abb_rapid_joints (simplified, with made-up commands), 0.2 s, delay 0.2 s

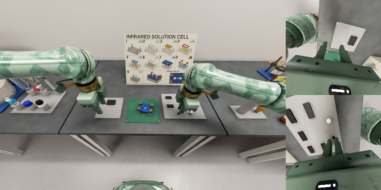R joints 85 45 -78 117 116 -116 18, 460 -183 48, 1 0 -100, -100 0 -1, 11. L joints 114 47 -102 123 125 -99 15, 434 182 106, 0 -1 -100, 100 -1 0, 40. Torso joints 230. Base. Head 1 49. Camera 192 0 460, 66 1 -75, 1 -100 0
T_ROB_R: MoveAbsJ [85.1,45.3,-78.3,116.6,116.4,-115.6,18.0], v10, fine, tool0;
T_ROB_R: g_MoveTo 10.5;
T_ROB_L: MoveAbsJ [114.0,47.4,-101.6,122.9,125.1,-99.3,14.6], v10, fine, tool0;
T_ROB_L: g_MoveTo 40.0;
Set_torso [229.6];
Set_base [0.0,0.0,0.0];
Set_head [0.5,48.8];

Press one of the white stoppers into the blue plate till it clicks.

T_ROB_R: MoveAbsJ [91.9,32.7,-81.5,110.3,120.9,-116.8,29.9], v300, fine, tool0;
T_ROB_R: g_MoveTo 0.4;
T_ROB_L: MoveAbsJ [114.0,47.4,-101.6,122.9,125.0,-99.3,14.6], v10, fine, tool0;
Set_base [0.0,-0.1,0.0];
